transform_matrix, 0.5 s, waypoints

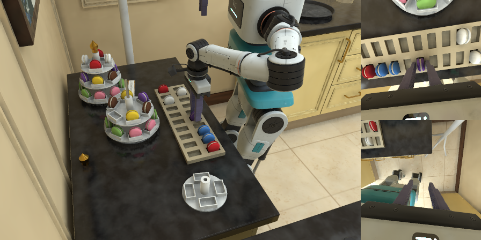R 240 -179 249, 0 0 -100, 0 -100 0, 50. L 334 291 34, 0 0 -100, 21 -98 0, 31. Base. Camera 472 1120 707, -7 -76 -64, -99 10 -1
right matrix: 1.000 0.000 0.001 0.240 0.000 -1.000 0.003 -0.179 0.001 -0.003 -1.000 0.249; gripper: 0.050
left matrix: 0.977 0.214 -0.002 0.334 0.214 -0.977 -0.003 0.291 -0.002 0.003 -1.000 0.034; gripper: 0.031
base: 0.000 0.000 0.000

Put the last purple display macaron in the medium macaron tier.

left matrix: 0.977 0.214 0.006 0.334 0.214 -0.977 -0.004 0.291 0.005 0.005 -1.000 0.033; gripper: 0.015
